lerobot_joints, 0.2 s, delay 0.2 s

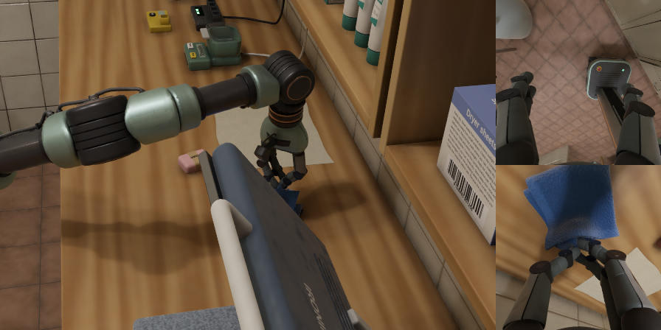R joints -16 120 58 -52 88 62, 432 -675 68, 8 3 -100, -1 100 3, 0, tips 0 -5 146, 12 5 148, -12 1 147. L joints 14 125 138 -55 76 -51, 314 326 18, 0 0 -100, 0 -100 0, 126, tips 0 75 145, 12 -74 147, -12 -74 147. Torso joints 480. Camera -523 -1192 917, 68 42 -60, 55 -84 3
{"right_j1.pos": -15.9, "right_j2.pos": 120.3, "right_j3.pos": 57.7, "right_j4.pos": -52.3, "right_j5.pos": 88.3, "right_j6.pos": 61.8, "right_grip.pos": 0, "right_thumb_x.pos": 0.0, "right_thumb_y.pos": -5.5, "right_thumb_z.pos": 145.8, "right_index_x.pos": 11.5, "right_index_y.pos": 5.5, "right_index_z.pos": 147.7, "right_middle_x.pos": -11.5, "right_middle_y.pos": 0.7, "right_middle_z.pos": 146.7, "left_j1.pos": 13.9, "left_j2.pos": 124.9, "left_j3.pos": 137.6, "left_j4.pos": -55.2, "left_j5.pos": 75.7, "left_j6.pos": -51.3, "left_grip.pos": 100, "left_thumb_x.pos": 0.0, "left_thumb_y.pos": 75.2, "left_thumb_z.pos": 145.4, "left_index_x.pos": 11.5, "left_index_y.pos": -74.1, "left_index_z.pos": 146.5, "left_middle_x.pos": -11.5, "left_middle_y.pos": -74.1, "left_middle_z.pos": 146.5, "t1.pos": 480.3}

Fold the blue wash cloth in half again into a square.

{"right_j1.pos": -9.1, "right_j2.pos": 118.6, "right_j3.pos": 59.4, "right_j4.pos": -58.9, "right_j5.pos": 90.7, "right_j6.pos": 70.3, "right_grip.pos": 0, "right_thumb_x.pos": 0.0, "right_thumb_y.pos": 6.7, "right_thumb_z.pos": 140.0, "right_index_x.pos": 11.5, "right_index_y.pos": -6.1, "right_index_z.pos": 142.9, "right_middle_x.pos": -11.5, "right_middle_y.pos": -6.9, "right_middle_z.pos": 143.1, "left_j1.pos": 13.8, "left_j2.pos": 125.0, "left_j3.pos": 137.5, "left_j4.pos": -55.2, "left_j5.pos": 75.6, "left_j6.pos": -51.4, "left_grip.pos": 100, "left_thumb_x.pos": 0.0, "left_thumb_y.pos": 75.2, "left_thumb_z.pos": 145.4, "left_index_x.pos": 11.5, "left_index_y.pos": -74.1, "left_index_z.pos": 146.5, "left_middle_x.pos": -11.5, "left_middle_y.pos": -74.1, "left_middle_z.pos": 146.5, "t1.pos": 480.3}
